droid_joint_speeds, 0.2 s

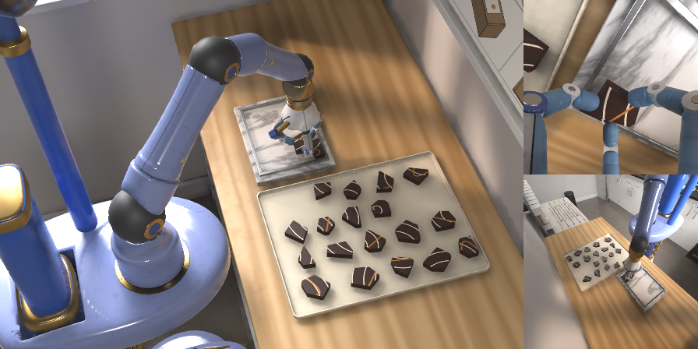R joints -29 42 5 96 -5 42 -54, 479 265 899, 1 0 -100, 0 100 0, 36, tips 0 -22 131, 25 14 133, -24 14 133. Torso joints 578. Base. Camera 118 -1040 2428, 12 63 -77, 96 -28 -8

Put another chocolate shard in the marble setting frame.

[0.28, 0.03, 0.16, 0.15, 0.20, -0.25, -0.18, 0.85, 0.000, 0.000, 0.000, 0.000, 0.000, 0.000, 0.000, 0.000, 0.000, 0.000, 0.000, 0.000, 0.00]
